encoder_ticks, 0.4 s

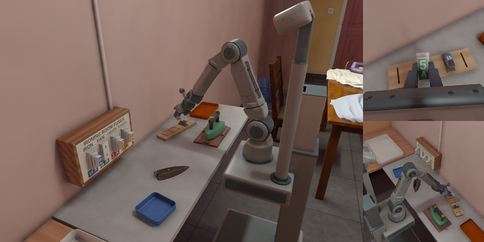R joints 4 18 -7 129 41 -13 152, 574 -133 137, 64 -30 -71, -43 -90 0, 19. Torso joints 465. Base. Camera -116 1206 816, 40 -81 -43, -90 -43 -2
2094,2252,1969,3511,2516,1896,3774,19,465,0,0,2048

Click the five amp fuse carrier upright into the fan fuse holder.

1919,2250,2072,3614,2659,1518,3839,0,465,0,0,2048
